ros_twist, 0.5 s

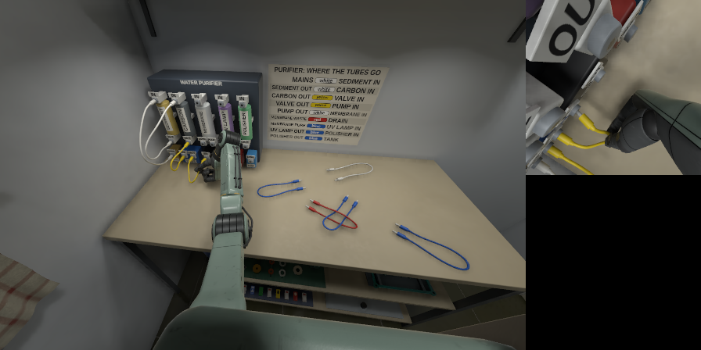R 398 -690 56, 94 -2 -33, -33 0 -94, 0, tips 18 46 150, 23 64 151, 8 53 87, -14 49 78. Base. Head -84 43. Camera 38 -83 626, 7 -73 -68, -100 -10 0

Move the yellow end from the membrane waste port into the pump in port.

twist: {linear: {x: 0.006, y: 0.010, z: 0.004}, angular: {x: 0.00, y: 0.00, z: 0.00}}
gripper: {position: 0.001}
thumb: {thumb_x: 0.000, thumb_y: 0.000, thumb_z: 0.000}
index: {index_x: 0.000, index_y: 0.000, index_z: 0.000}
middle: {middle_x: 0.000, middle_y: 0.000, middle_z: 0.000}
ring: {ring_x: 0.000, ring_y: 0.000, ring_z: 0.000}
cmd_vel: {linear: {x: 0.000, y: 0.000}, angular: {z: 0.000}}
head: {pan: 0.00, tilt: 0.00}
